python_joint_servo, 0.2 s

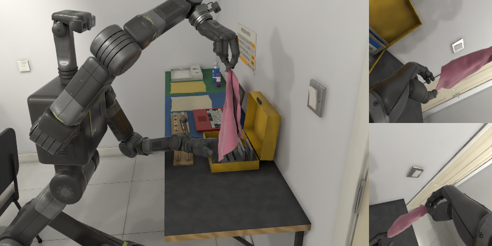R joints 141 9 -105 65 -94 106 -95, 548 -110 477, 13 -12 -99, 72 -67 17, 0, tips 17 49 121, 24 55 124, 6 54 124, -10 43 56, -22 42 51. L joints 20 9 -32 103 44 -14 70, 514 -65 162, 18 -97 18, -98 -18 0, 23, tips 15 -28 125, 24 -66 125, 6 -66 125, -10 -40 67, -22 -39 59. Torso joints 253. Base. Camera 460 -1028 713, -5 91 -41, 100 3 -5
right.servo_j([2.460, 0.164, -1.833, 1.137, -1.646, 1.842, -1.657])
right.gripper.move(0.000)
right.move_thumb(0.017, 0.049, 0.121)
right.move_index(0.024, 0.055, 0.124)
right.move_middle(0.006, 0.054, 0.124)
right.move_ring(-0.010, 0.043, 0.056)
right.move_little(-0.022, 0.042, 0.051)
left.servo_j([0.352, 0.161, -0.555, 1.795, 0.776, -0.248, 1.230])
left.gripper.move(0.023)
left.move_thumb(0.015, -0.028, 0.125)
left.move_index(0.024, -0.066, 0.125)
left.move_middle(0.006, -0.066, 0.125)
left.move_ring(-0.010, -0.040, 0.067)
left.move_little(-0.022, -0.039, 0.059)
torso.move(0.253)
base.move(0.000, 0.000, 0.000)

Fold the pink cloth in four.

right.move_thumb(0.017, 0.057, 0.117)
right.move_index(0.022, 0.049, 0.121)
right.move_middle(0.006, 0.049, 0.121)
right.move_little(-0.021, 0.042, 0.051)
left.servo_j([0.384, 0.100, -0.569, 1.748, 0.756, -0.263, 1.222])
left.gripper.move(0.022)
left.move_thumb(0.015, -0.029, 0.125)
left.move_index(0.024, -0.065, 0.125)
left.move_middle(0.006, -0.065, 0.125)
left.move_little(-0.021, -0.039, 0.059)
